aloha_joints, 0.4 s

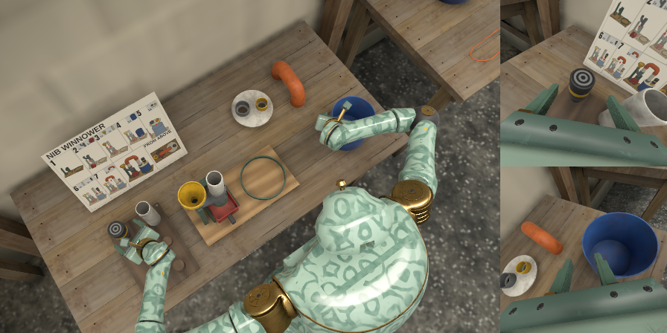R joints 75 58 -76 131 93 -146 -9, 478 -332 179, 46 -51 -72, -76 -65 -2, 40. L joints 53 80 -66 114 33 -63 -76, 544 474 129, 74 31 -60, 39 -92 2, 90. Torso joints 256. Base. Camera 111 283 1495, 27 -19 -94, -57 -82 0
[0.927, 1.396, -1.153, 1.995, 0.568, -1.098, -1.322, 0.82, 1.314, 1.006, -1.335, 2.291, 1.619, -2.553, -0.157, 0.37, 0.256, 0.000, 0.000, 0.000]

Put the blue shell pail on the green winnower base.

[0.927, 1.396, -1.153, 1.995, 0.568, -1.098, -1.322, 0.82, 1.206, 1.027, -1.283, 2.164, 1.341, -2.297, -0.436, 0.37, 0.256, 0.000, 0.000, 0.000]
